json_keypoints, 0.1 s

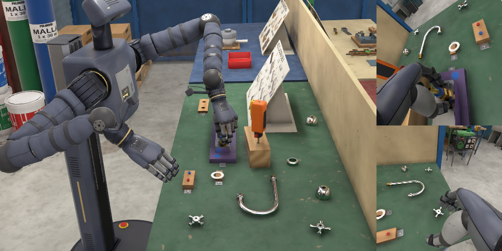R 410 -425 173, 20 46 -86, 92 -40 0, 70, tips 15 4 125, 21 89 125, 4 89 125, -13 89 121, -27 90 109. L 492 -26 65, 0 1 -100, -60 80 1, 39, tips 14 -20 124, 24 -73 125, 7 -74 126, -10 -40 66, -22 -39 60. Base. Camera 825 -1475 838, -27 86 -43, 96 28 -6
{"right": {"points": [385.3, -480.6, 277.0, 368.2, -407.3, 173.3, 450.9, -443.0, 173.5], "thumb": [15.1, 4.2, 124.6], "index": [20.9, 89.2, 125.4], "middle": [3.7, 89.3, 125.4], "ring": [-12.8, 89.5, 121.4], "little": [-27.5, 89.7, 109.0]}, "left": {"points": [492.2, -27.0, 185.3, 474.6, -2.4, 65.5, 509.9, -49.1, 65.0], "thumb": [14.5, -19.8, 124.4], "index": [23.8, -73.2, 125.2], "middle": [6.5, -73.7, 125.6], "ring": [-10.0, -39.9, 66.1], "little": [-21.5, -38.7, 59.7]}, "base": [0.0, 0.0, 0.000]}

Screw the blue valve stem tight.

{"right": {"points": [385.6, -479.9, 277.1, 368.4, -406.6, 173.4, 451.2, -442.4, 173.5], "thumb": [15.1, 4.5, 124.6], "index": [20.8, 88.8, 125.4], "middle": [3.7, 88.8, 125.4], "little": [-27.4, 90.9, 108.8]}, "left": {"points": [493.9, -26.2, 184.9, 470.1, -8.2, 65.0, 517.3, -43.3, 64.8], "thumb": [14.4, -19.1, 123.9], "index": [23.7, -73.4, 125.3], "ring": [-10.0, -39.8, 66.2], "little": [-21.0, -39.2, 59.3]}, "base": [0.1, 0.0, 0.000]}
